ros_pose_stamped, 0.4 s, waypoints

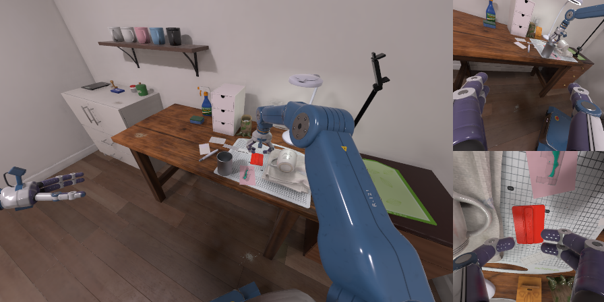R 685 -398 60, 10 -6 -99, 53 85 0, 37, tips 0 -29 129, 12 26 130, -12 26 131. L 623 331 164, 31 -88 -36, -86 -42 28, 126, tips 0 75 145, 12 -74 147, -12 -74 147. Camera 157 -28 583, 73 -26 -64, -33 -94 1
right_pose: {position: {x: 0.6852, y: -0.3976, z: 0.0598}, orientation: {x: 0.277, y: 0.959, z: -0.015, w: 0.058}}
right_gripper: {position: 0.0374}
right_thumb: {thumb_x: 0.0000, thumb_y: -0.0288, thumb_z: 0.1294}
right_index: {index_x: 0.0115, index_y: 0.0256, index_z: 0.1303}
right_middle: {middle_x: -0.0115, middle_y: 0.0257, middle_z: 0.1306}
left_pose: {position: {x: 0.6228, y: 0.3314, z: 0.1639}, orientation: {x: 0.738, y: -0.370, z: 0.407, w: 0.391}}
left_gripper: {position: 0.1261}
left_thumb: {thumb_x: 0.0000, thumb_y: 0.0751, thumb_z: 0.1454}
left_index: {index_x: 0.0115, index_y: -0.0740, index_z: 0.1466}
left_middle: {middle_x: -0.0115, middle_y: -0.0740, middle_z: 0.1466}

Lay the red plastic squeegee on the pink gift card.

right_pose: {position: {x: 0.6903, y: -0.3996, z: 0.0237}, orientation: {x: 0.280, y: 0.960, z: -0.005, w: 0.011}}
right_gripper: {position: 0.0359}
right_thumb: {thumb_x: 0.0000, thumb_y: -0.0273, thumb_z: 0.1295}
right_index: {index_x: 0.0115, index_y: 0.0253, index_z: 0.1305}
right_middle: {middle_x: -0.0115, middle_y: 0.0260, middle_z: 0.1308}
left_pose: {position: {x: 0.6227, y: 0.3315, z: 0.1639}, orientation: {x: 0.737, y: -0.370, z: 0.407, w: 0.392}}
